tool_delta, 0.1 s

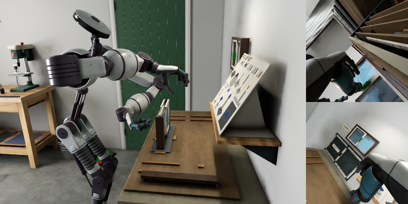R 127 296 1261, 44 90 -4, 87 -42 28, 66, tips 21 15 153, 30 101 154, 6 101 154. L -57 544 1372, 94 -17 -29, 27 -17 95, 27, tips 21 -34 153, 30 -82 155, 6 -82 154. Base. Camera 653, -1 28 96, 100 4 0

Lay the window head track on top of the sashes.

R470495497502499518499t500500500i500500500m500500500 L500500500500500500499t500500500i500500499m500500500 B500500500
